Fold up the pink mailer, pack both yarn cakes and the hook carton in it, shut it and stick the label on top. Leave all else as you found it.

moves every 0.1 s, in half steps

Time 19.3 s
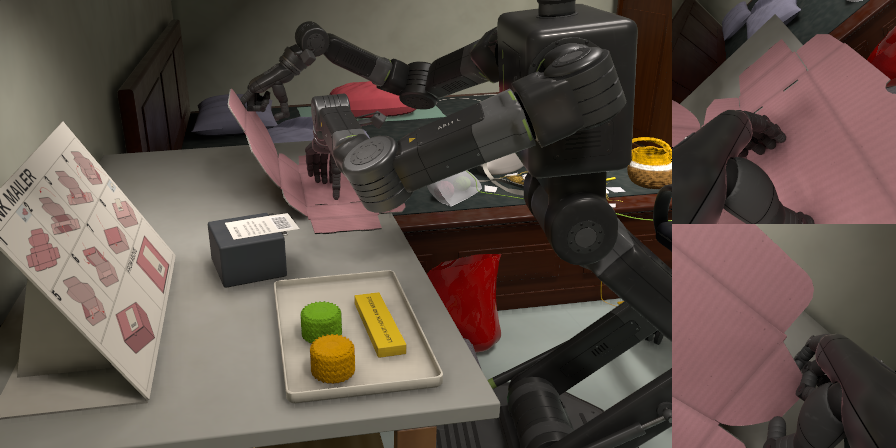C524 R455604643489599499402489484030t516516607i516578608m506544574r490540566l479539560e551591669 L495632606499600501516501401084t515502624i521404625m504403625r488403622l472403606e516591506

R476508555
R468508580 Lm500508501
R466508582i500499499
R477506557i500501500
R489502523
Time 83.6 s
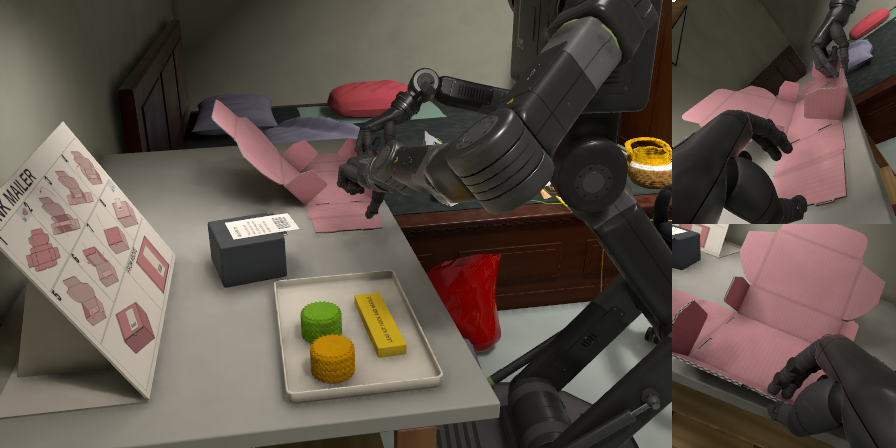C524 R520626625488591461402483488003t515537624i524553626m506557625r490540566l479539560e625600643 L511620552483588544533547418047t515484624i524422626m506422625r490460566l478461560e547566440

Rt504535481i494480490m499483491r500500497l501500497
Rt504532483i494480490r500500497
Rr500500497l501501497
Rr500500497
Rm502484491r500500497l500500498
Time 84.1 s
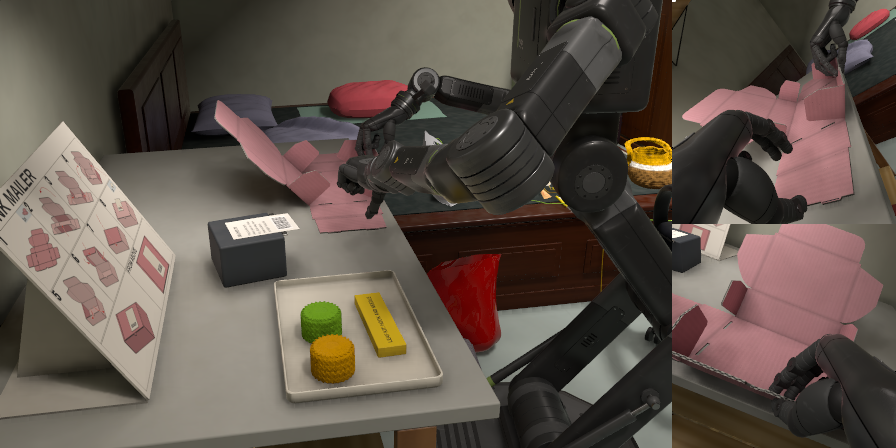C524 R520625624488591461402482488000t514540623i523552625m503556624r490540561l479540555e625600643 L511620552483588544533547418047t515484624i524422626m506422625r490460566l478461560e547566440

Rr500500497l500500498 L498498500
hold
Ri495480490m497486493r500501498l500501498
hold
hold
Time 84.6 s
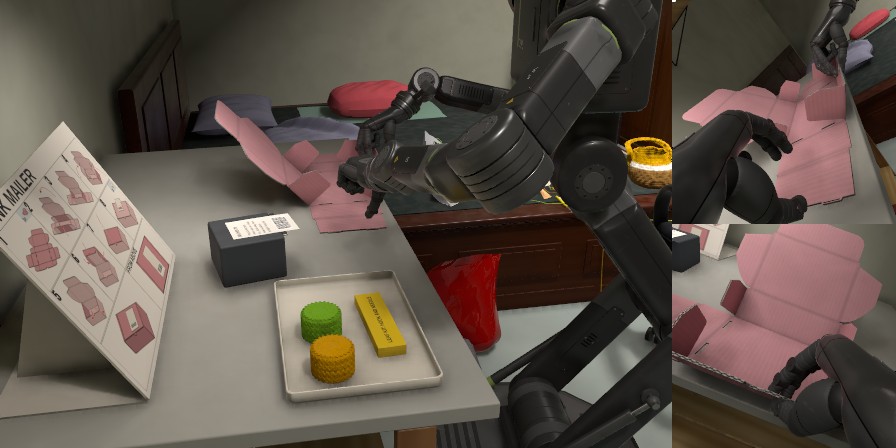C524 R520625625488591461402482488000t515540623i524552625m507555624r490541558l479541552e625600643 L511620552483588544533547418047t515484624i524422626m506422625r490460566l478461560e547565440

Rm498486492r499501499l500501499
R500502500500500498500 L500502500
R494490501497500497500 L500510500
R486476503495500497500t505531483r500501499 L500518500
R481464505493500498500 L498522500
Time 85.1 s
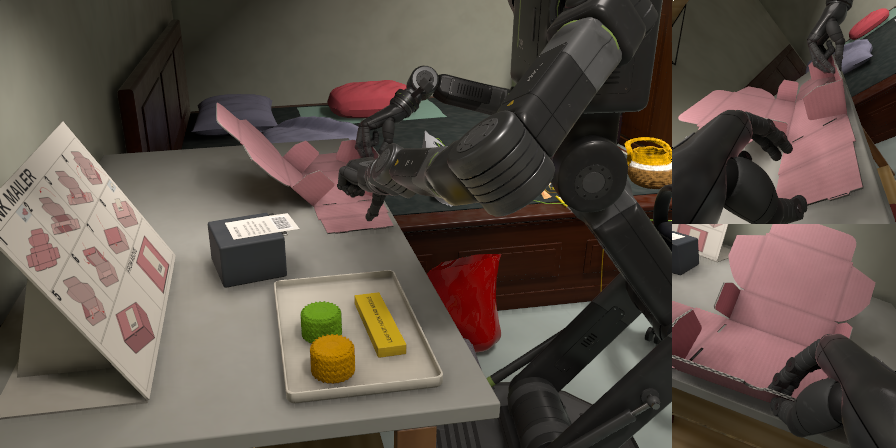C524 R519623625488591459402482489000t515540623i524551625m509554624r490542557l478542551e623601644 L511622552483588544533547418047t515484624i524422626m506422625r490460566l478461560e547567440

R480460503494500499500t505528486i494482492m496488494r500501499l500500499 L498524500499500502500
R480460503494498499500t504520491i495486494m496491496r500501499 L500524500
R482462502494498499500 L500522500
R488474503i496485493 L500514500
Rt506524488i499482491m500490494
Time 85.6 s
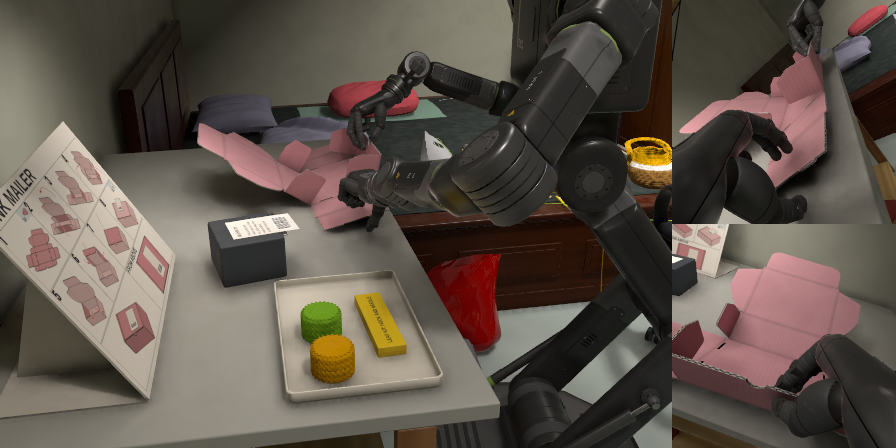C524 R515614626489589455402482489000t514540623i519552626m505553624r490543556l478542550e617600648 L511627552482588543533547418047t515484624i524422626m506422625r490460566l478461560e549570441

Rt507527486i500480490m500489493
Rt507531484i499479489m500488493
hold
Ri495480490
Ri494481491m498488493
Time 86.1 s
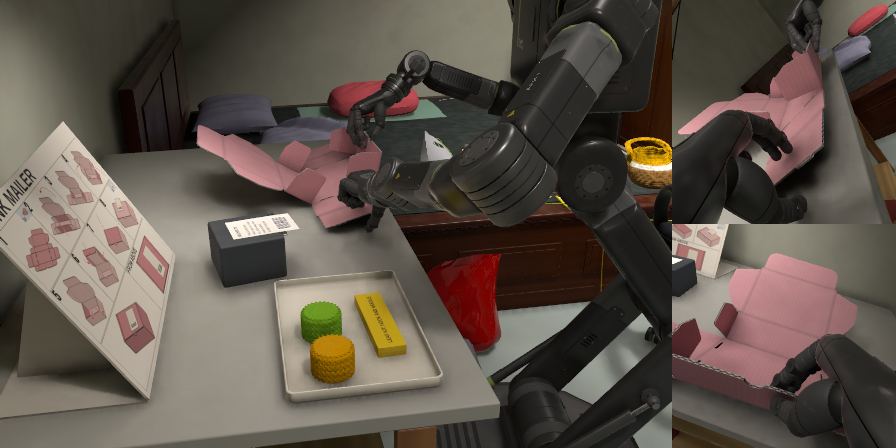C524 R515614626489589455402482489000t516540623i525551625m507553623r490543555l478542550e617600648 L511627552482588543533547418047t515484624i524422626m506422625r490460566l478461560e549570441

R500500498
Rt505528486i494483491m499490494
R500500498t504523490i495485493m501493496
Rt503522490i495486493
Ri494487494m500494497
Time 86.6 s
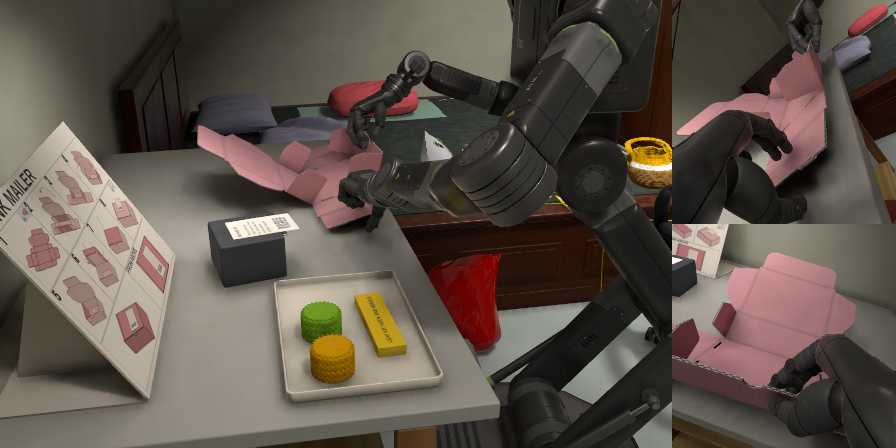C524 R515614626489589455402482489000t516539623i525551625m505553623r490543555l478542550e617600648 L511627552482588543533547418047t515484624i524422626m506422625r490460566l478461560e549570441

hold
Rt504526487i496482491m500491495 L513500501500496500500
Ri495483491 L534500504501490498500
L535500518501488498500
L511500536500492500500
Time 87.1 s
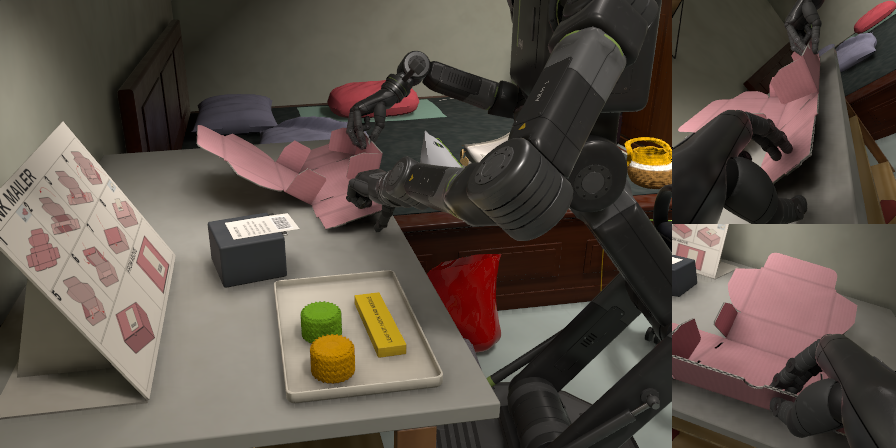C524 R515614626489589455402482489000t516540623i524551625m505553623r490543555l478542550e617600648 L515628553481588543538547420047t515484624i524422626m506422625r490460566l478461560e555576441

L484500553
L473502558
R500506500 L477492549
R508518498502498500500 L489476529500504500500e463484519
R514530497504494501500t504527487i494482491m500490495 L495462514500506500500
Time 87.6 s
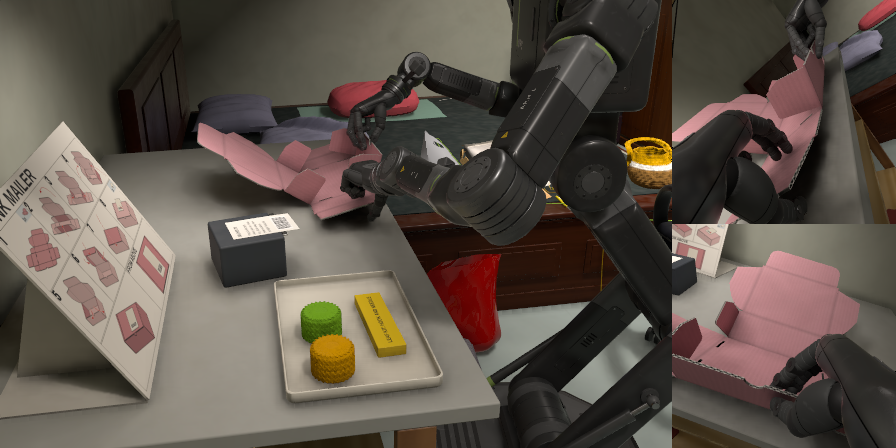C524 R515616626489589455402482489000t515540623i524551625m505553623r490543555l478542550e618600648 L512626565480588542538547420048t515485624i524422626m506422625r490460566l478461560e548580450

R516534496506492501500t504529485i494481490m500489494 L498458507500508500500t500498500
R514534497506492501500t503523490i495484493m500493497 L497456513500508500500
R514534497506492501500t503525488i494484492m500493496 L495450524500506498500
R510528500506494501500t503523490m500493497 L494444534498506499500
Rm500494497 L492442537498506499500
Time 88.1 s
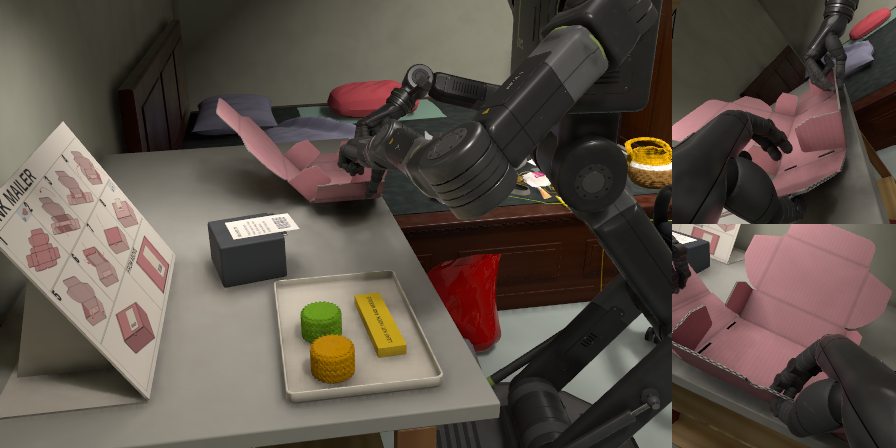C524 R519623626491591459403482482000t515539623i523552625m505552623r490543555l478542550e622599647 L511616569483589543534546418047t515484624i524422626m506422625r490460566l478461560e539571453

R502506500t503527486i495482491m500493496 L491448541498506499500
Rt504531484i494481491m500492496 L489456550498506499500
Rt504533483i494480490m500491495 L489462556496506499500t501498500
L487464559495508497500
L481468568495510497500
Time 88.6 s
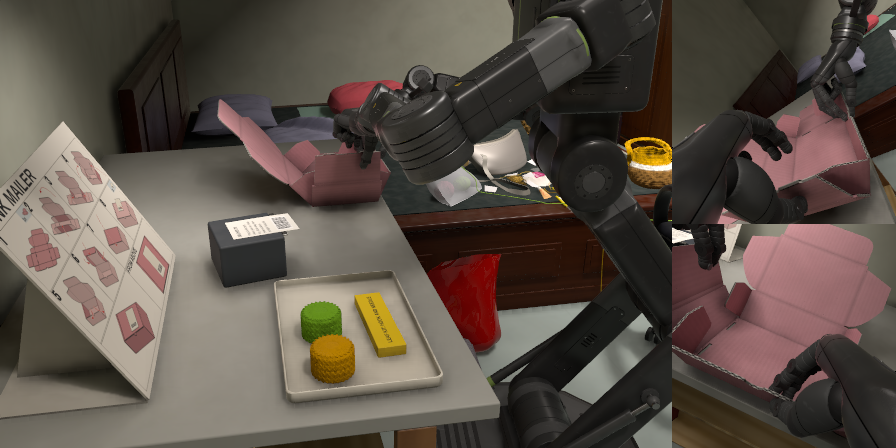C524 R519624626491591460403482482000t515539623i523551625m507552623r490543555l478542550e622599647 L509604582486590541529543415047t515485625i524422626m506422625r490460566l478461560e527563464

L471474585496512499500
L467490594494512499500t500497500
L470510591491512498500e458446607
L477536577487508497500e469452604
L484560561480504494500t499498500e479462604
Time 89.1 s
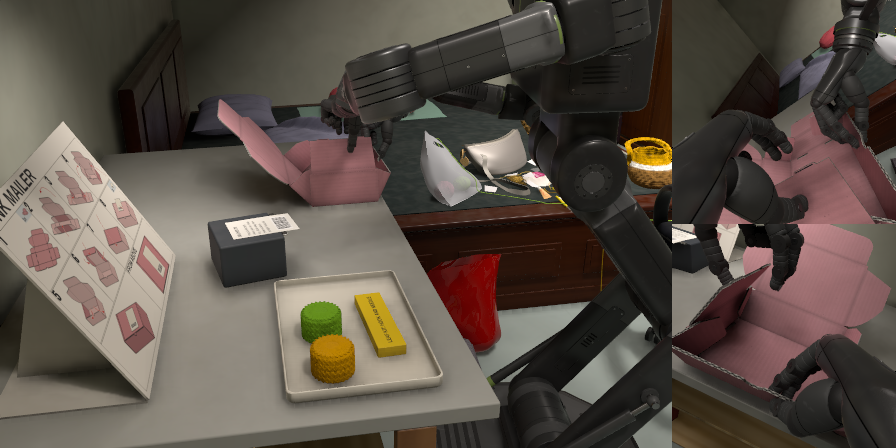C524 R519624626491591460403482482000t515539623i523551625m507552623r490543555l478542550e622599647 L503604603492593536521536409047t516484625i524422626m506422625r490460566l478461560e516550488

L489558540480502494500
L494534518t498500500
L498496492502500501500
L503458468517498504500
L508442449522498505500t498501500
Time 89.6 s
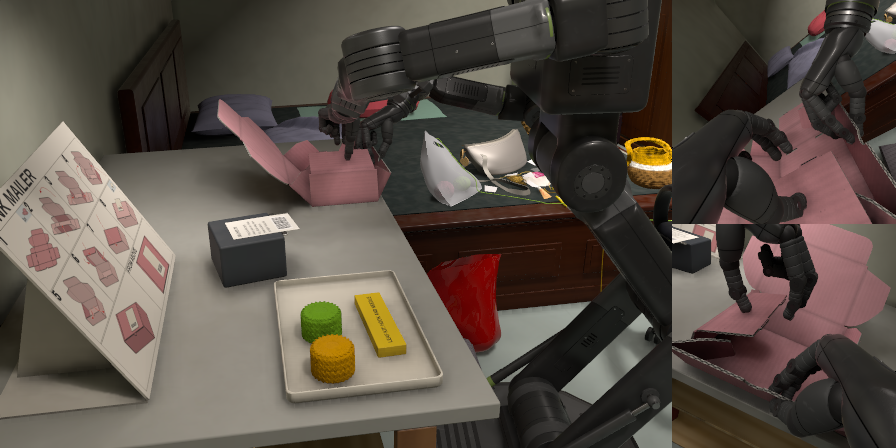C524 R519624626491591459403482482000t515539623i523551625m507552623r490543555l478542550e622600647 L503609607494595531521531407045t515482624i524422626m506422625r490460566l478461560e515548494

L511448436517496504500
L515460433511496504500t499501499
Rm498492496 L517466432507494502500
L517474424507498502500t501498500i500501500m500501500
L517486406508502500500t502491499i500504499m500504499r500500499l500500499
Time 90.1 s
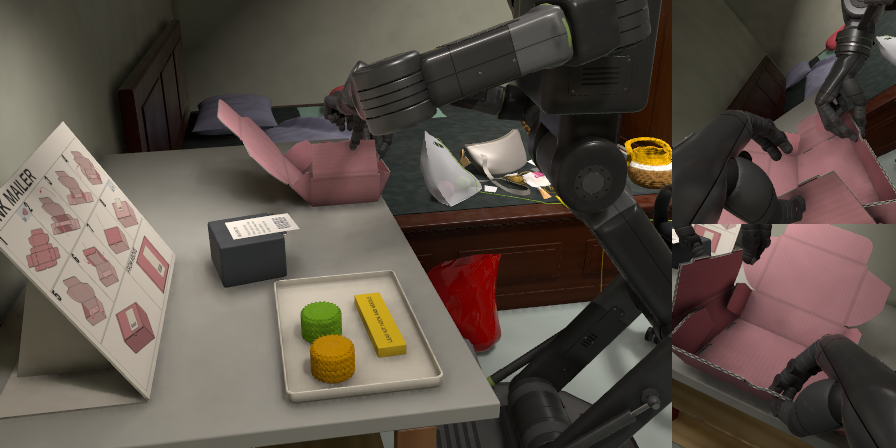C524 R519624626491591459403482482000t515539623i523551625m505552623r490543555l478542550e622600647 L506599591490591540523541412046t514484624i524422626m506422625r490460566l478461559e520552473

L515496392509506502500t502489499i500505499r500500497l500500497
L514500386509506502500t501490499i500505499m500504499l501500497
L516502387511508502500t500505501i500499501m500499501r500500502l501500501
L516502387511508502500r500500502
L512500411508506500500r500500502l500500502
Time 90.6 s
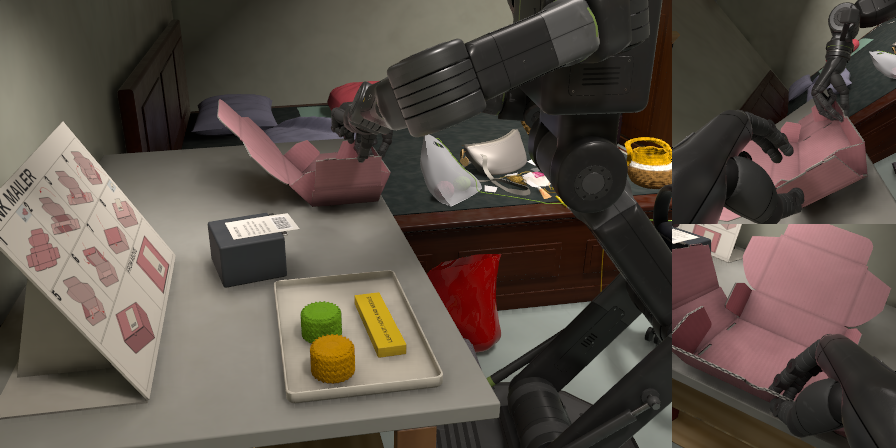C524 R519624626491591460403482482000t515539623i523551625m505552623r490543555l478542550e622600647 L510598564490587548517549414039t515479624i524425626m506425625r490460565l479461559e531544447

L505500452r500500501
R500502500
hold
hold
hold
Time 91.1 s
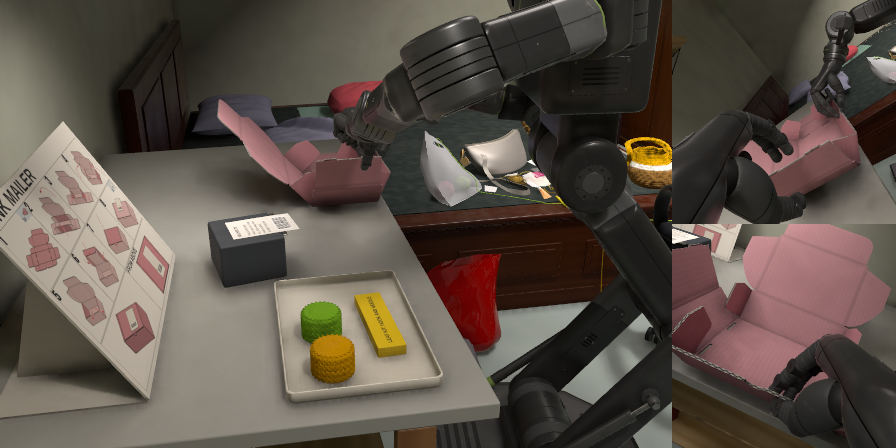C524 R519624626491591460403482482000t515539623i523551625m505552623r490543555l478542550e622600647 L510598558491587549516550415042t515482624i524425626m506425625r490460566l479461559e533539444

Ri494479489m500492497
Rt502517493i497489495m500496498 L505498511498494499500t500499500i500502500m500501500
Rt500501500i499500500m500500499 L511496530490482494500t500492499i500505499m500504499r500500499e514580505
Rt500499500i500501500m500501500 L515496544486470491500t500498500i500503500m500502500r501500500e513610521
Rt500499500i500502500m500502500 L514492550484464492500t500495499i500504499m500503499r500500499
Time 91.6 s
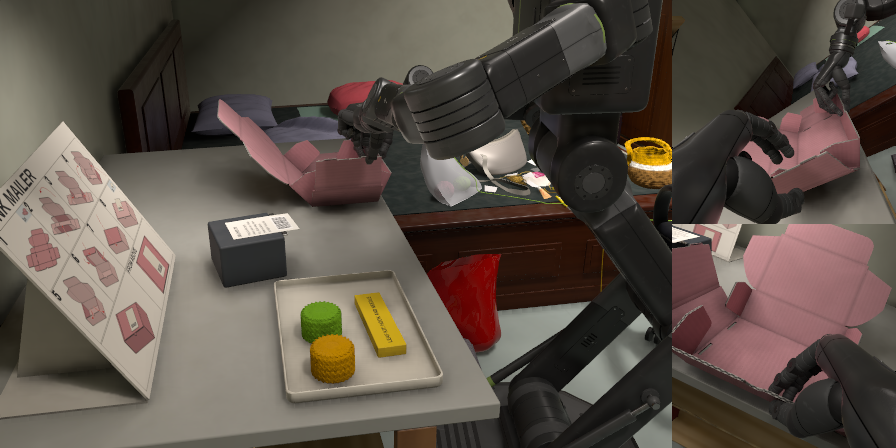C524 R519624626491591460403482481001t515537624i523552626m505553623r490543555l478542550e622599647 L512598563489590543527544414034t515477624i524429625m506427625r490460566l479461559e534551445

Rt500499499m500502500 L512492551484462492500t501487497i499508498m500507498r500500498l500500498
Rt500498499i500503499m500503500 L513492553484462492500t500499500i500501500m500501500r499500500l501500500
R499486504t500492500i501516501m500510501r500499504l500499503 L512494551483462490500t500504501i500497501m500499501r500500501l500500501
R501464514t500487501i500516500m500515502 L514494550483464490500
R503448522t500490501i500512500m501511502r500498506l501498506 L514492550484464492500t500504501
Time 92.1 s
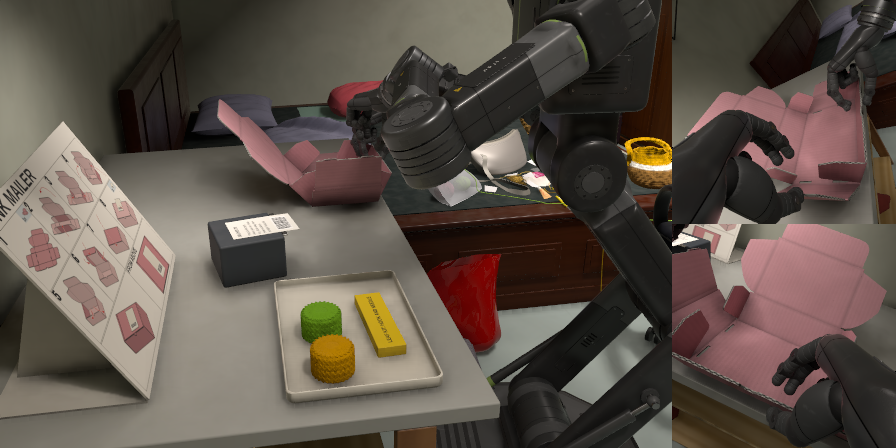C524 R520621627491591460403483481026t515527624i524568626m505567625r490542559l478541553e622599648 L516597576486596525558528424032t515476624i523429625m506429625r490460566l478461560e529567464

R506442523l501499503e495488522 L516494552484464492500
R502448526504492501500m501502500r500500502 L514494550483464490500
R495464532511480504500t500494500i500505500m500506500r500500502l500500502 L514494548483464490500
R490478535516468506500t500495500m500506500r500500502l500500503 L513500544490466494500
R488486536518464508500r500500502l500500502 L515512538502468501500
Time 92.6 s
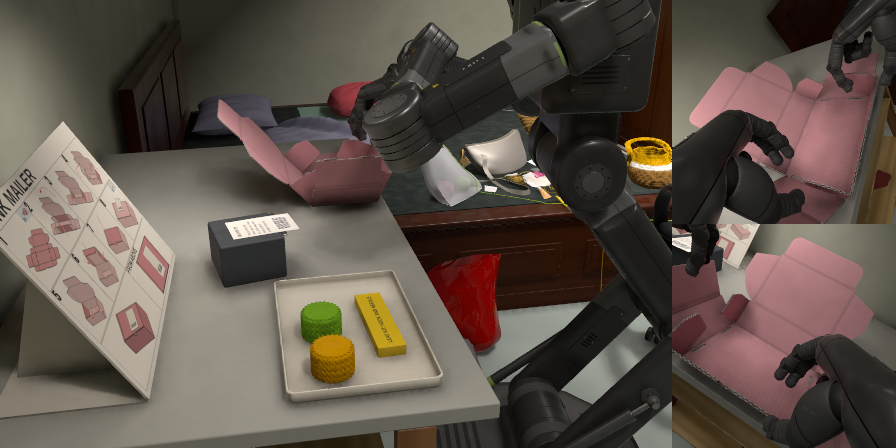C524 R519612636494594466408482466040t515519624i524574625m506574625r490541564l478539558e618594657 L520596588488599510580516442034t515478624i523429625m506429625r490460566l478461560e524570492

R490486535518462508500r500500502l501500502 L515522529514468507500e518532549
R490484535518462508500 L514524525521470509500
R492484535518464506500 L514526525521470509500
R490484535518464506500r500499501 L515526527520470507500
R490486537518462508500 L515526529518470508500
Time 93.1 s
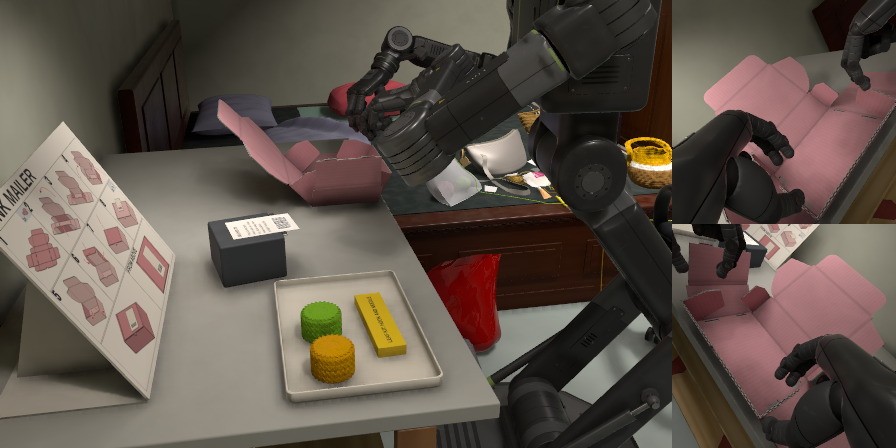C524 R517609644497598478423484439041t515519624i524575625m506575625r490540566l479539560e609586667 L523602595478595520590528466034t515478624i523429625m506429625r490460566l478461560e530580503

R490486537516462508500 L515524529519470510500e548552544
R492484535518464508500 L515524529521470509500e562560545
R492484535518464506500 L515526527521470509500e572562542
R494486526514472505500 L511520522516476506500e552538535
R497492513507484502500 L507510511507488504500e513506521
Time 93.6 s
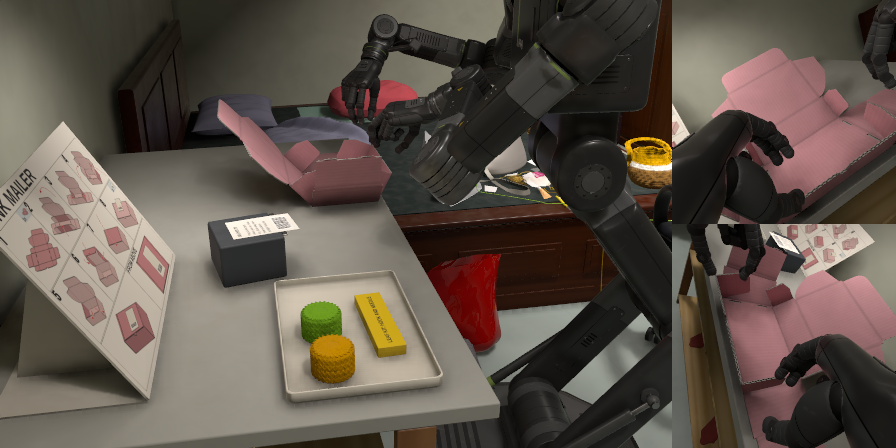C524 R515606654495600492447491416041t515519624i524575625m506575625r490540566l479539560e601578674 L527608603465589529593537496034t515478624i523429625m506429625r490460566l478461560e544592513

R499498502 Le480480511
R496498499498498500500t500497500i500503500m500503500 L500502500502496501500e480478511
R486494503489492505500 L505510511509486504500e516506525
R480490509480486511500m500502500 L508524523514478505500e552532535
R474490512474484512500 L501542531514480505500e568544533
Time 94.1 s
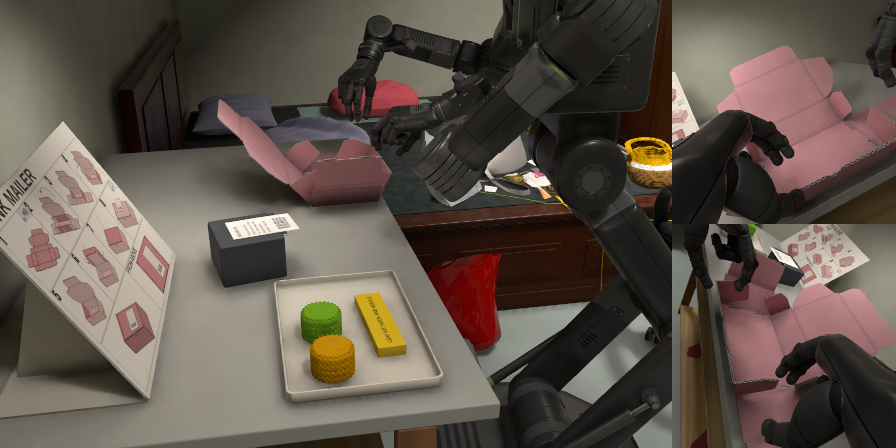C524 R513605656492598483454481413047t515516624i524577625m506578625r490540566l479539560e598579674 L527611606460586530591540507034t515478624i523429625m506429625r490460566l478461560e546592517

R474488512472482513500 L490548527509486504500e545526524
R474488510472482513500 L489534515505492503500e518508514
R474488510474482512500
R474490510474484510500
R476502510478486509500
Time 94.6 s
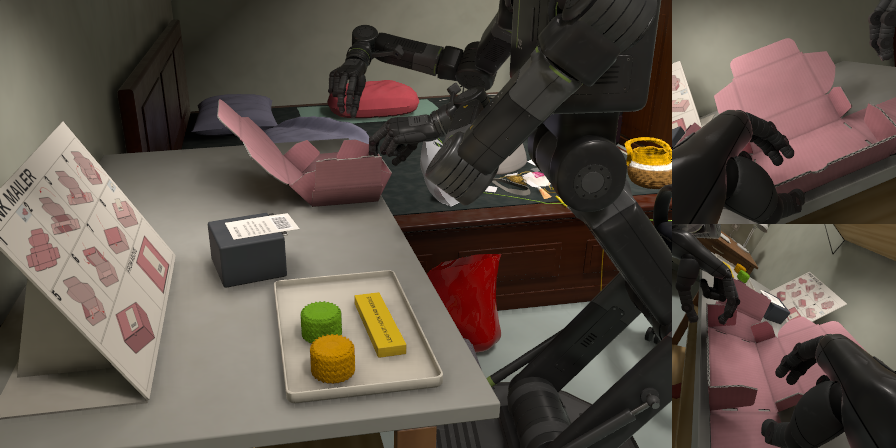C524 R506602658486590459470457415047t515516624i524578625m506578625r490540566l479539560e587580671 L526617609457585531590541513034t515478624i523429625m506429625r490460566l478461560e551596521

R487542505487490505500
R496566501
R501550498500500500500
R501518498
hold
